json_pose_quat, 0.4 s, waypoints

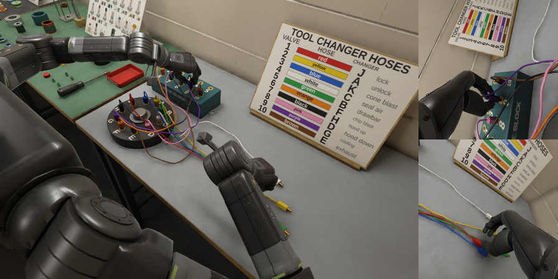R 378 -251 60, 0 -1 -100, 97 -24 0, 15, tips 15 31 124, 24 62 126, 6 62 125, -10 40 66, -22 39 59. L 583 147 109, 42 15 -90, -67 72 -19, 7, tips 14 -35 124, 24 -57 126, 6 -55 125, -10 -43 56, -22 -42 51. Base. Camera 17 -406 645, 53 43 -73, 64 -77 0
{"right": {"position": [0.378, -0.251, 0.060], "rotation": [0.003, 0.786, 0.618, -0.002], "gripper": 0.015, "thumb": [0.015, 0.031, 0.124], "index": [0.024, 0.062, 0.126], "middle": [0.006, 0.062, 0.125], "ring": [-0.010, 0.040, 0.066], "little": [-0.022, 0.039, 0.059]}, "left": {"position": [0.583, 0.147, 0.109], "rotation": [0.226, -0.375, 0.899, -0.013], "gripper": 0.007, "thumb": [0.014, -0.035, 0.124], "index": [0.024, -0.057, 0.126], "middle": [0.006, -0.055, 0.125], "ring": [-0.010, -0.043, 0.056], "little": [-0.022, -0.042, 0.051]}, "base": [0.000, 0.000, 0.000]}

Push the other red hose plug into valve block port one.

{"right": {"position": [0.375, -0.252, 0.043], "rotation": [-0.001, 0.802, 0.598, -0.001], "thumb": [0.015, 0.032, 0.124], "index": [0.024, 0.062, 0.125], "little": [-0.021, 0.039, 0.059]}, "left": {"position": [0.583, 0.147, 0.099], "rotation": [0.225, -0.375, 0.899, -0.012], "gripper": 0.000, "thumb": [0.019, -0.049, 0.119], "index": [0.021, -0.043, 0.120], "middle": [0.006, -0.053, 0.124], "little": [-0.021, -0.042, 0.051]}}
